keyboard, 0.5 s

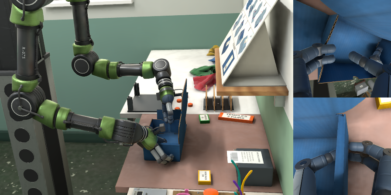R 42 759 1226, 69 72 1, -7 9 -99, 7, tips 0 -6 129, 12 20 129, -12 18 130. L 50 711 1401, 6 94 -34, 8 -34 -94, 24, tips 0 21 130, 12 -20 131, -12 -20 131. Base. Camera 776, -3 39 92, 100 7 0

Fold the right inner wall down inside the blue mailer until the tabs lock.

R> s2 k3 e3 j1 x7 L> z3
